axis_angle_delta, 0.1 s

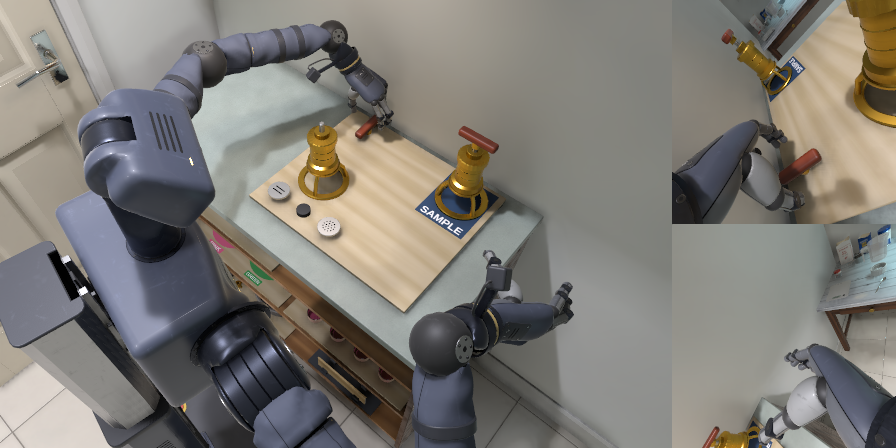R 456 -331 352, 75 56 -36, 51 -83 -22, 96, tips 15 -12 123, 21 106 124, 4 106 125, -13 107 122, -28 104 102. L 677 294 68, 13 3 -99, -28 96 0, 75, tips 15 -2 124, 24 -92 125, 6 -92 125, -10 -40 66, -21 -40 59. Base. Camera -1 -492 1030, 35 47 -81, 80 -59 0

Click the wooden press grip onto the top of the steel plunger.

right position: 0.0 0.0 0.0
left position: 0.1 0.0 -0.4; rotation: 0.04 -0.95 0.30 0.3; gripper: 7.5; thumb: 0.0 0.0 0.0; index: 0.0 0.0 0.0; middle: 0.0 0.0 0.0; ring: 0.0 0.0 -0.1; little: 0.0 0.0 0.0
base: 0.0 0.0 0.0
